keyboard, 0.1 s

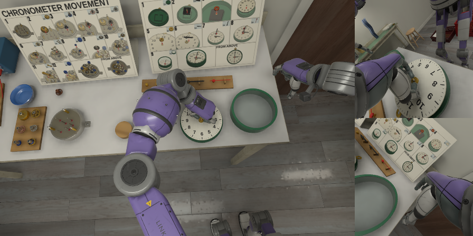R 305 674 343, 0 100 0, -36 0 93, 56, tips 15 -2 125, 15 95 125, 6 44 74, -10 40 66. L 32 752 251, 1 100 1, -92 1 39, 6, tips 18 -32 106, 18 -61 109, 7 -45 63, -10 -43 56. Base. Camera 777, -7 94 32, 100 8 0

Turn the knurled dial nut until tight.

R> x1 L> z3 thumb 0 2 0 index -1 -1 0
